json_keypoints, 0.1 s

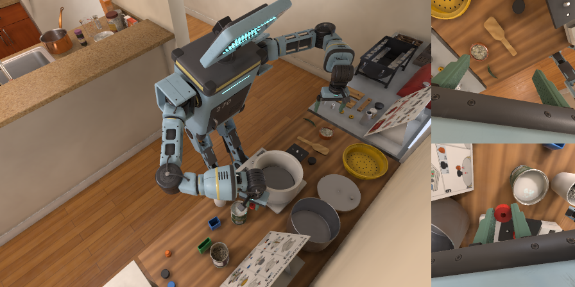R 492 -257 190, 0 0 -100, -93 -38 0, 27. L 439 323 310, 0 -1 -100, -71 -71 0, 105. Base. Camera 771 -626 1209, -49 37 -79, 67 74 -7
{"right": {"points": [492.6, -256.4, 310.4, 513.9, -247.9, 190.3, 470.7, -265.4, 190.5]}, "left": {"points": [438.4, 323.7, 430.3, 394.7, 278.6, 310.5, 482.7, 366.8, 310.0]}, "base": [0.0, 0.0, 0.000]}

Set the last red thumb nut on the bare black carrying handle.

{"right": {"points": [493.1, -257.6, 310.1, 502.0, -253.9, 190.0, 483.5, -261.4, 190.1]}, "left": {"points": [439.2, 322.6, 430.4, 395.4, 277.6, 310.6, 483.4, 365.8, 310.2]}, "base": [-10.0, 21.9, 0.004]}
